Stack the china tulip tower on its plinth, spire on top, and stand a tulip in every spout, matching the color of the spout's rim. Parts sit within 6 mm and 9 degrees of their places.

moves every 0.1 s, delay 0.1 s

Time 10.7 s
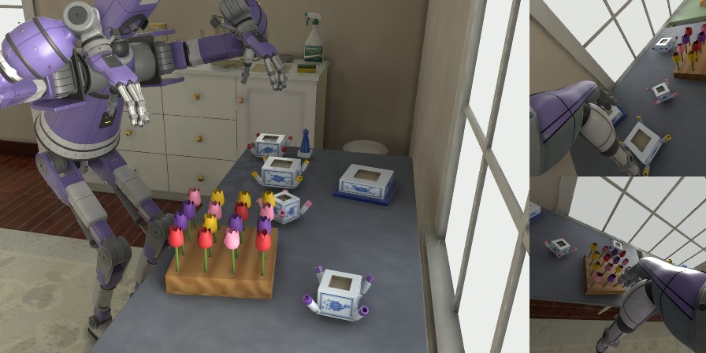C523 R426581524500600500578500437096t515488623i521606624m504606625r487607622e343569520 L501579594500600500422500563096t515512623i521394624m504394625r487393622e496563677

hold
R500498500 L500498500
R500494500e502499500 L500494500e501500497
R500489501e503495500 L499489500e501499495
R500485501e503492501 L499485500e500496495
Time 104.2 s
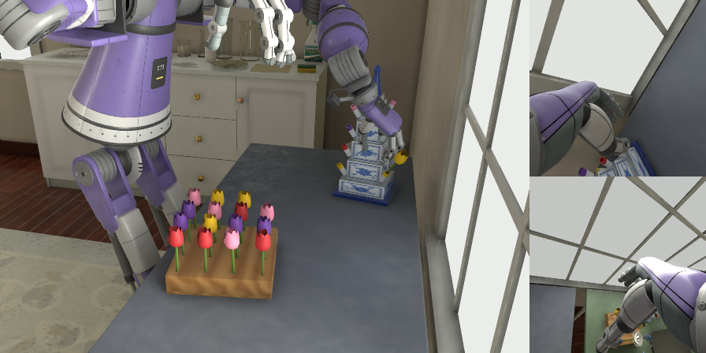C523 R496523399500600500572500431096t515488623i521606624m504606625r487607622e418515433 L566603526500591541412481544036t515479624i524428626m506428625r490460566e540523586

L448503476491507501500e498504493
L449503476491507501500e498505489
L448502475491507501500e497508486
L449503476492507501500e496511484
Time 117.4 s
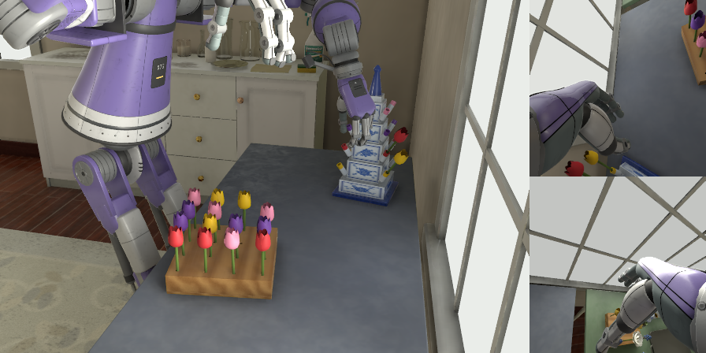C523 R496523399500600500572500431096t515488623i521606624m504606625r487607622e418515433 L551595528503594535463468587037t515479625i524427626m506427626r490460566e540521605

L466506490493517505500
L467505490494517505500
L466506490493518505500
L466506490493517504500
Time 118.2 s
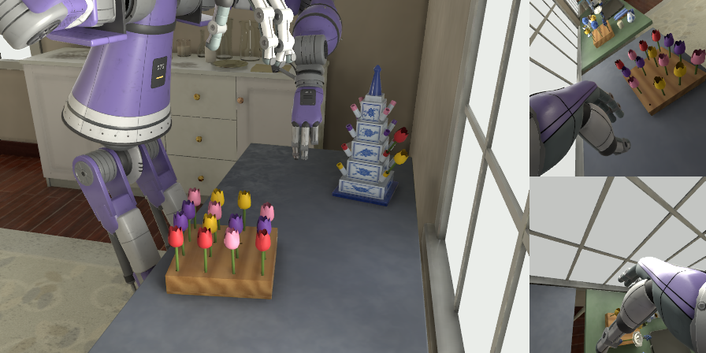C523 R496523399500600499572500431096t515488623i521606624m504606625r487607622e418515433 L522600519504599514515486598037t515479625i524427626m506427626r490460566e539527606

L466506490493517505500
L466506489494517505500
L464506489494517504500
L464506489493517504500
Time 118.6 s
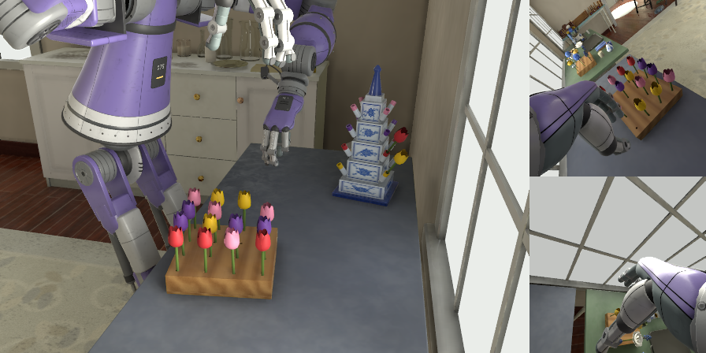C523 R496523399500600499572500431096t515488623i521606624m504606625r487607622e418515433 L507602515500600504540497592037t515479625i524427626m506427626r490460566e539531602

L462507489493517505500
L463507488493517504500e498512480
L462509488493517504500e497514478
L464511489494515504500e495517479
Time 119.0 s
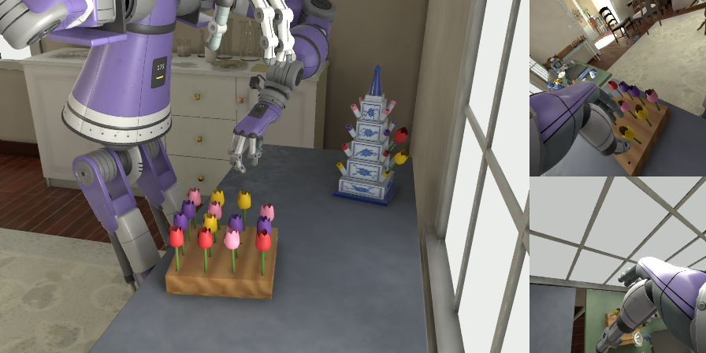C523 R496523399500600499572500431096t515488623i521606624m504606625r487607622e418515433 L491605509493600494561508579037t515479625i524427626m506427626r490460566e538537595

L471514491495512503500
L481514494497508502500
L491512497
L497506499499501501500
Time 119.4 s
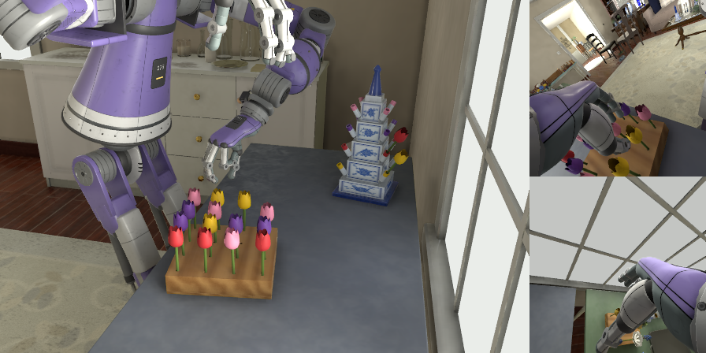C523 R496523399500600499572500431096t515488623i521606624m504606625r487607622e418515433 L479610505488599489574516566037t515479625i524427626m506427626r490460566e535544587

L500501500
L500500500500500500500
L500500500
L500503500
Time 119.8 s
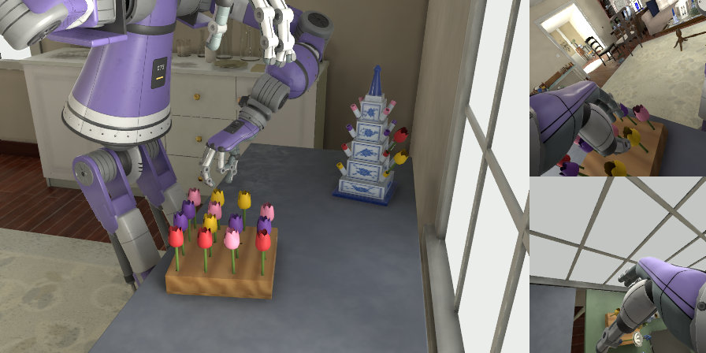C523 R496523399500600499572499431096t515488623i521606624m504606625r487607622e418515433 L478612505487598489574517565037t515479625i524427626m506427626r490460566e535545587

L500508500
L499515500
L499520500
L499519499
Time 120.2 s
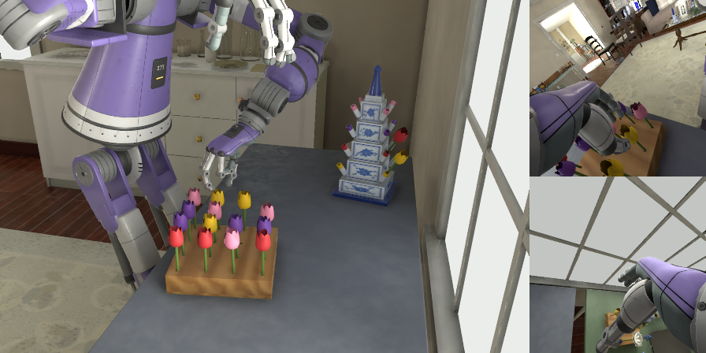C523 R496523399500600499572500431096t515488623i521606624m504606625r487607622e418515433 L478615505487599489574517565037t515479625i524427626m506427626r490460566e534547587

L499516499
L499510500
L500505500
hold
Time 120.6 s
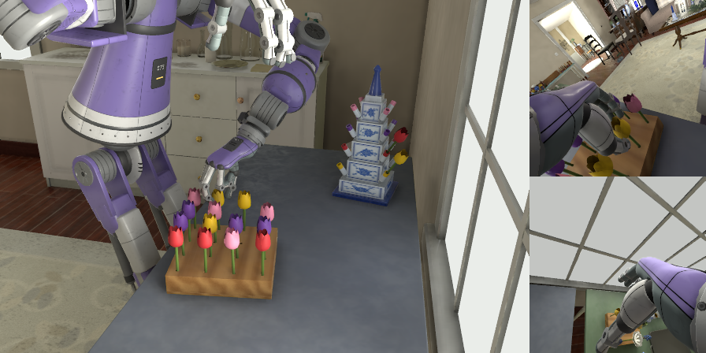C523 R496523399500600499572500431096t515488623i521606624m504606625r487607622e418515433 L477622505487599489574517565037t515479625i524427626m506427626r490460566e532552586

hold
Lt500494500i499506500m500506500
Lm500511500
Lt500494500i500506500m500506500
Lt500495500i500506500m500506500
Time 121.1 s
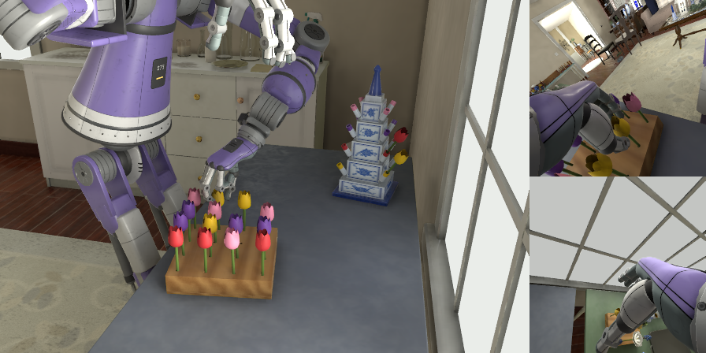C523 R496523399500600499572500431096t515488623i521606624m504606625r487607622e418515433 L477622505487599489574517565029t515475625i524432626m506432626r490460566e532552586

Lt500498500i500501500m500502499
Lt500499499r500500499
Lr500500498
hold
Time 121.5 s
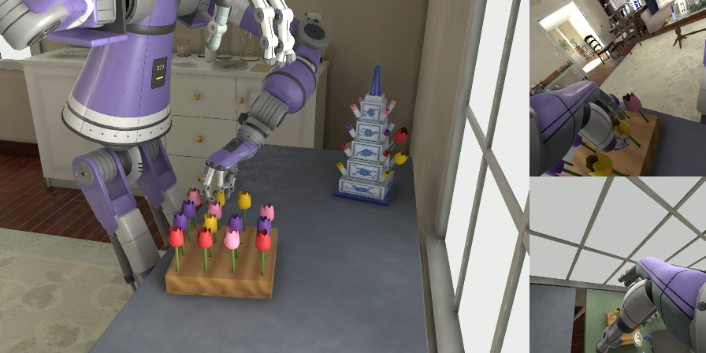C523 R496523399500600499572500431096t515488623i521606624m504606625r487607622e418515433 L477622505487599489574517565024t515474625i524434626m506434626r490460566e532552586

hold
hold
L500496500
L500490500e504491499
L501482500t500498500
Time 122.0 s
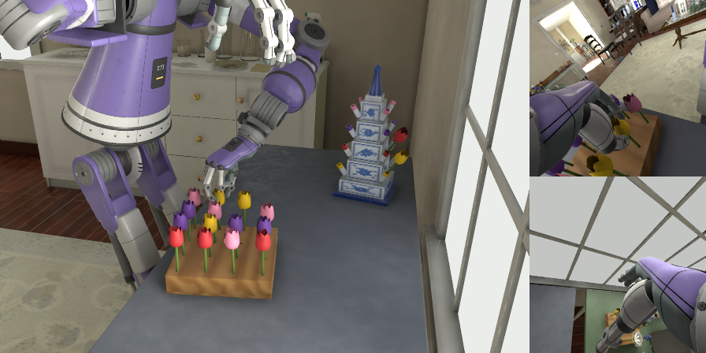C523 R496523399500600500572500431096t515488623i521606624m504606625r487607622e418515433 L477621505487599489574517565024t515474624i524434626m506435625r490460564e532552586

L501475500
L500474500
L499480500i500501500
L500487500m500502500
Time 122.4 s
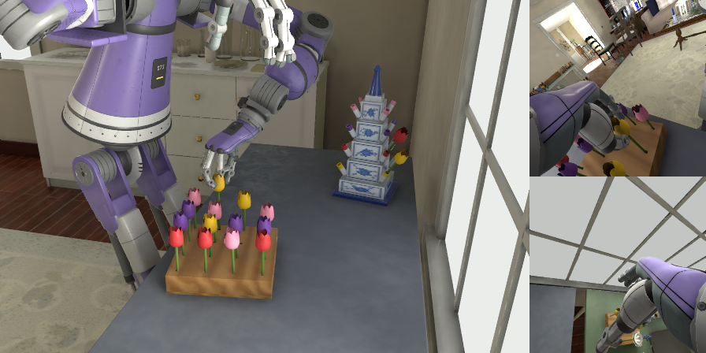C523 R496523399500600500572500431096t515488623i521606624m504606625r487607622e418515433 L477612505487599489574517565024t515473624i524434626m506435625r490460564e535546586

L500495500
L500499500
hold
hold
L502493503500500499500
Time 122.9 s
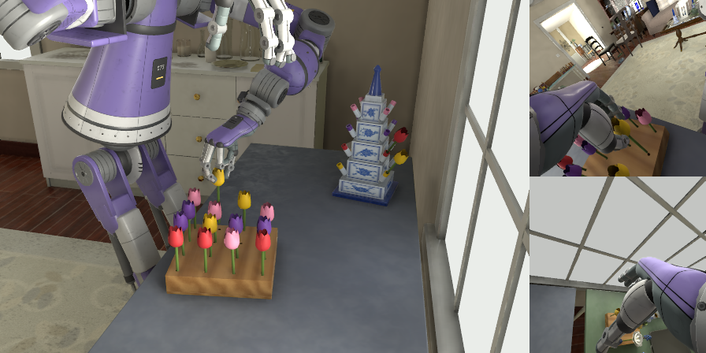C523 R496523399500600500572500431096t515488623i521606624m504606625r487607622e418515433 L477609505487599489574517565024t515473624i524435626m506435626r490460564e535544587

L507486507501499498500
L516486517502498495500e507480517
L525490528502498492500e507477527
L531492536503498490500
